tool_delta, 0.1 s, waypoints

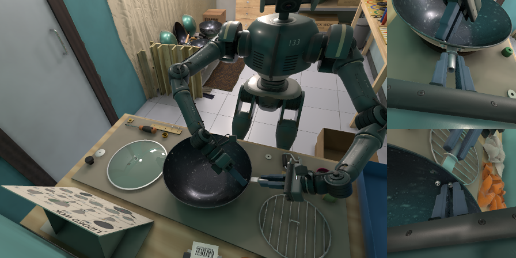R 107 654 393, 65 55 -53, 10 -75 -65, 7. L 179 643 384, -84 42 35, 39 0 92, 14. Base. Camera 748, -7 69 72, 100 10 0

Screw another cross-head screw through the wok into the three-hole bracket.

R501502501499500499498 L500501502498499500486 B500501500
